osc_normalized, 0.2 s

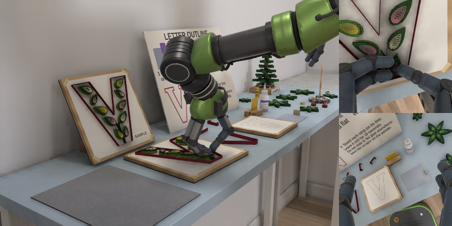R 447 -188 205, 63 5 -78, -22 -95 -24, 126, tips 0 -75 146, 12 74 147, -12 74 147. L 397 271 24, 5 -8 -100, -26 -96 7, 6, tips 0 11 130, 12 -11 131, -12 -12 130. Base. Camera -153 919 330, 70 -67 -24, -69 -72 -1

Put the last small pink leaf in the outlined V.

[0.004, 0.002, -0.001, 0.000, 0.000, 0.000, -1.00, 0.000, 0.000, 0.000, 0.000, 0.000, 0.000, 0.000, 0.000, 0.000, -0.011, -0.001, 0.130, 0.060, -0.180, 0.014, 0.74, 0.000, 0.051, -0.001, 0.000, -0.048, -0.002, 0.000, -0.050, 0.003, 0.000, 0.000, 0.000]
